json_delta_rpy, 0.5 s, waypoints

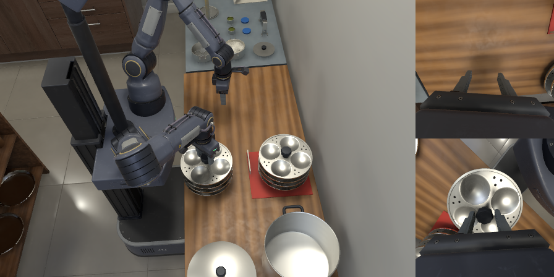R 302 -190 151, 0 0 -100, -70 71 0, 45. L 392 127 121, 0 0 -100, -20 -98 0, 60. Base. Camera 364 -916 1276, -4 58 -81, 100 -4 -7

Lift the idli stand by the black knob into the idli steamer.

{"right": {"position": {"x": -0.2, "y": 0.4, "z": -0.1}, "rotation": {"roll": 0.0, "pitch": 0.0, "yaw": 6.7}, "grip": 0.00}, "left": {"position": {"x": -0.3, "y": 0.3, "z": -0.6}}, "base": {"forward": -0.2, "left": -0.1, "turn_left": 0.0}}
